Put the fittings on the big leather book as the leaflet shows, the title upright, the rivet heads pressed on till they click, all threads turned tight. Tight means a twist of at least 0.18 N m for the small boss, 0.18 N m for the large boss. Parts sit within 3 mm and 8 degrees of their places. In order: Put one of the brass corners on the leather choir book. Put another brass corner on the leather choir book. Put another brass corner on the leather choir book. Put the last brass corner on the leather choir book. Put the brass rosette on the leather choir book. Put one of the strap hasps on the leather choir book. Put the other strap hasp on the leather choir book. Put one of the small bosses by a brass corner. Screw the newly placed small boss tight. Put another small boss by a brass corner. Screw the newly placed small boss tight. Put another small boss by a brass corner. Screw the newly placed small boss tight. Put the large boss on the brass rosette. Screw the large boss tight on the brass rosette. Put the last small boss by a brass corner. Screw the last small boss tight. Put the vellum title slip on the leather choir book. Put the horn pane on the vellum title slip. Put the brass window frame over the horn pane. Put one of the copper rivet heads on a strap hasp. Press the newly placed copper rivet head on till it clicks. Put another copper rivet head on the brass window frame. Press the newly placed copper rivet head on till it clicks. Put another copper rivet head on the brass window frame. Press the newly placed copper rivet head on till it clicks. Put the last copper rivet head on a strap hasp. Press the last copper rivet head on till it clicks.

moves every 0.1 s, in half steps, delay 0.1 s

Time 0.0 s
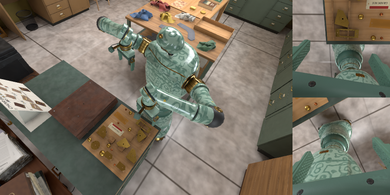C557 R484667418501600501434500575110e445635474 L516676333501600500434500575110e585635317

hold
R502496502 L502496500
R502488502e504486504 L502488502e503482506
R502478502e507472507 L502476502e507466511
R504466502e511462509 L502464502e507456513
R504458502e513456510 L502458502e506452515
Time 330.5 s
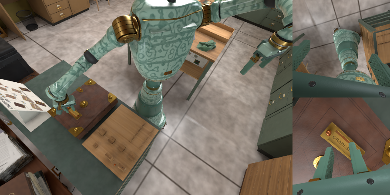C557 R399716357499600501407500463029e430658422 L628607362500600500409500458110e651559430

R588488416500472498500e505510438
R587488413500472500500e506506432
R586490415500472500500e508502428
R586490415498472498500e513502423
R586490415498472498500e519502420
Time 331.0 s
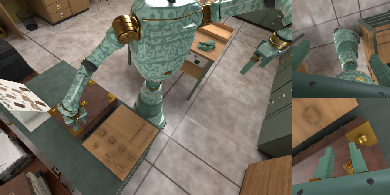C557 R423713334499600502420500440029e431660405 L628607362500600500409500458110e651559430

R586490415498472498500e528502415
R586490415500472498500e536500414
R587490413500472500500e546498413
R587490413498474500500e556496414
R586490415498474500500e564494417
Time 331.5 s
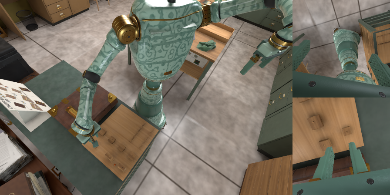C557 R446711311499600502438501421029e439660382 L628607362500600500409500458110e651560430

R588490416498472498500e572488418
R586490415498472498500
R579490425498474500500
R563492439498480500500
R541494460498488500500
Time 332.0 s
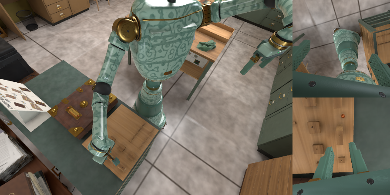C557 R469709289499600502459502409029e458655359 L628607362500600500409500458110e651559430

R518496484498494500500
hold
hold
hold
R500506500 L500504500
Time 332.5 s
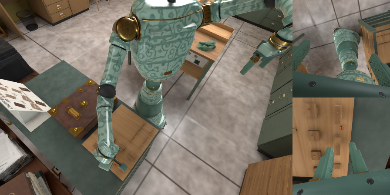C557 R474709284499600501465501406029e464652355 L627607362500600500409500458110e651559430

R500518500e498516500 L500516500e500518500
R500532500e496534500 L500532500e502534498
R500546500e496544500 L500546500e504546498
R500552500e496542500 L500550500e504546498
R500548500e496542500 L500548502e504544498
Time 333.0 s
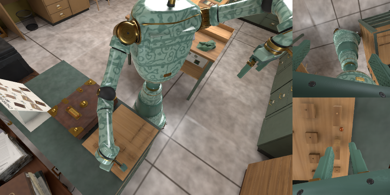C557 R474715284499600501465501406029e463658354 L628614362500600500409500458110e651566429

R500540502e496542500 L500542502e502542498
R500538502e494542499 L500538502e502540498
R500538500e492540499 L500538502e502540500
R500530500e490540499 L500530502e500536500
Re490524499 Le498522500
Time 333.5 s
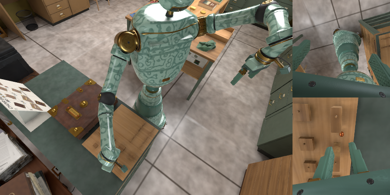C557 R474728284499600501465501406029e462669354 L628626362500600500409500458110e652577429

hold
hold
L500502502
hold
R500502500
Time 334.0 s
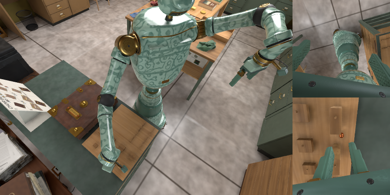C557 R474729284500600501465501406029e460672354 L628628362500600500409500458110e652580429

R498520502
R498542502
R498564504
R496576504
R496568504
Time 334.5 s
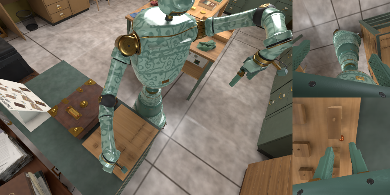C557 R474735284500600502465501406029e462673354 L628628362500600500409500458110e652580429

R498550502
R498536502
R498528500498500500471
R500518500
hold
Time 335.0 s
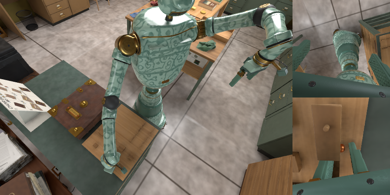C557 R473751285500600501465501406022e467673352 L628628362500600500409500458110e652580429

R500504502
hold
hold
R500474502
R500442502
R500408500
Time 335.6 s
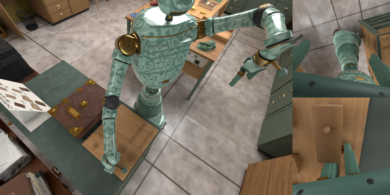C557 R473750285500600501465501406012e466674353 L628628362500600500409500458110e652580429

R498388504
R488382515
R475388527
R452410549
R432434569
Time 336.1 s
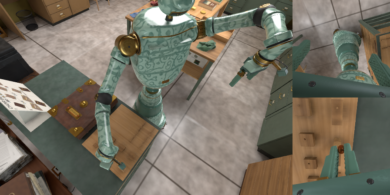C557 R471722287500600500465500406012e455673357 L628628362500600500409500458110e652580429

R420462581
R415484587
R415500589e423488588
R417508591e441498592
R415512591e457506594
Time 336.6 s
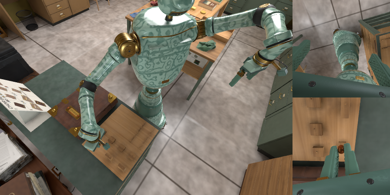C557 R450713308500600500465500406012e431669376 L627628362500600500409500458110e652580429

R415512589e471510593
R415512589e485514593
R415512591e496516590
R413514591e502516587
R413514591e507514581
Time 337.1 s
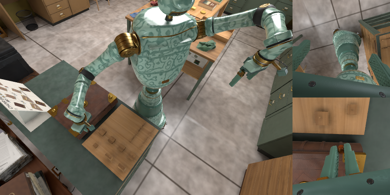C557 R428716331501600500464501407012e425673402 L628628362500600500409500458110e652580429

R415512591e512512574
R415512591e516510566
R415514591e517508558
R413514591e516508550
R413514591e515506542
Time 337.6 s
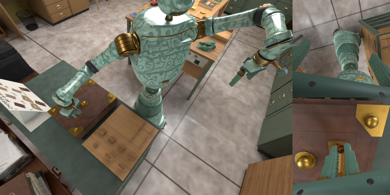C557 R405719355501600501464501407012e428677421 L628628362500600500409500458110e652580429

R415514591e512502536
R417516589e509500527
R420518585e506498521
R433522571e503498512
R452522551e502500504
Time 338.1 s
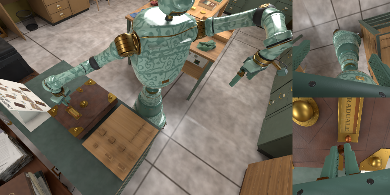C557 R383724378501600501464501407012e431677430 L628628362500600500409500458110e652580429

R475514527
hold
R498498502
hold
R500500502
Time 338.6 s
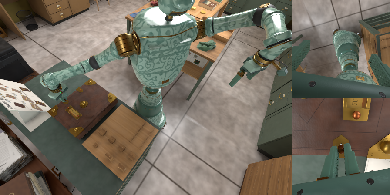C557 R376727385500600501464501407012e431677430 L628628362500600500409500458110e652580429

R500508500
R500516500
R500516500
R500514502
R500512502
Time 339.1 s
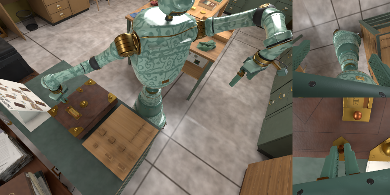C557 R376730385500600501464501407012e432678430 L628628362500600500409500458110e652580429

R500512500502500502500
hold
hold
hold
R500506502500500498510
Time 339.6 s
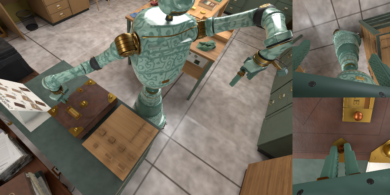C557 R376731385499600502464501407012e432678429 L628628362500600500409500458110e652580429

R500506502500500498508
hold
hold
R502488500
R502472500
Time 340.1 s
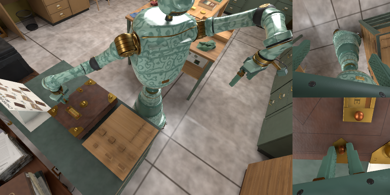C557 R376731385500600502464502407020e432678429 L628628362500600500409500458110e652580429

R500470500
hold
R498498500500500500480
R500502500
hold
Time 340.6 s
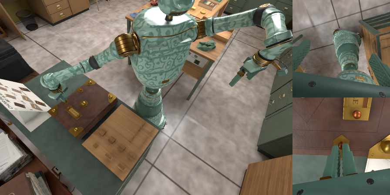C557 R376727385500600502464502407006e431677430 L628628362500600500409500458110e652580429

hold
R500502500
R500508500
R500512500
R500512500
R500516502
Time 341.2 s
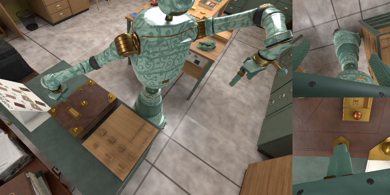C557 R376728385500600502464502407000e431677430 L628628362500600500409500458110e652580429

R500520502
R500522502
hold
hold
hold
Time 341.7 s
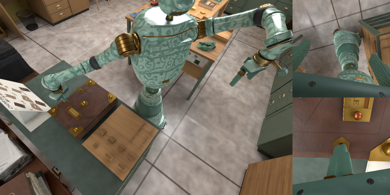C557 R376729385499600502465501407000e432677430 L628628362500600500409500458110e652580429

R500506500
R500498500e504504500
R500496500
R500498502500500500520
R502510502
R500520500
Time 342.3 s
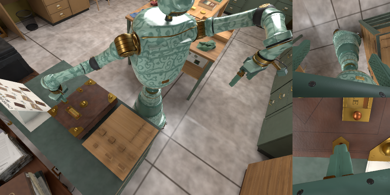C557 R376729385500600502465502407000e432678430 L627628362500600500409500458110e652580429

R500516500
R500506500498500500496
hold
R500498500500500500496
R500500500
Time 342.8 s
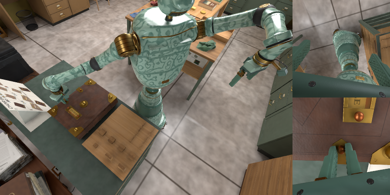C557 R376732385500600501464501407016e433679429 L627628362500600500409500458110e652580429

R500500500500500500497
hold
R500500500500500500497
R500496500
hold
R500494500
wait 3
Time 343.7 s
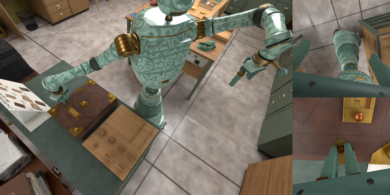C557 R376732385500600502464502407013e432679429 L627628362500600500409500458110e652580429

R500496500500500500510
R500496500500500500509
hold
hold
R500488502
R500464502
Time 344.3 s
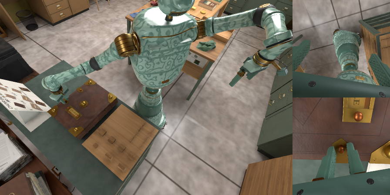C557 R376731385500600502464502407022e432678429 L628628362500600500409500458110e652580429

R500436500
R500414500e478468518
R500412502500500500540e474462517
R500428502500500500540e476462517
R500452500500500500538e481472512
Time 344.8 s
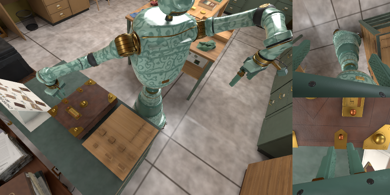C557 R376714385499600501464501407032e428672433 L628628362500600500409500458110e652580429

hold
R500496500500500498500
hold
hold
hold
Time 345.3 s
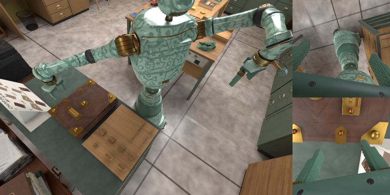C557 R376708385500600501464501407070e425668435 L628628362500600500409500458110e652580429

hold
hold
hold
hold
hold
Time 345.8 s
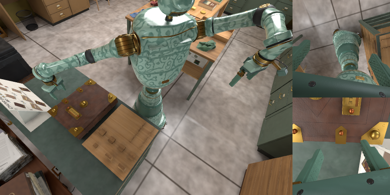C557 R376708385500600501464501407070e425668435 L628628362500600500409500458110e652580429

hold
hold
hold
hold
hold
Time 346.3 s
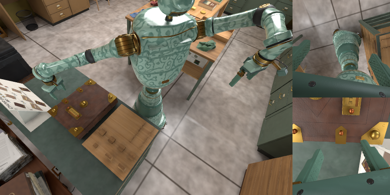C557 R376708385500600501464501407070e425668435 L628628362500600500409500458110e652580429

done
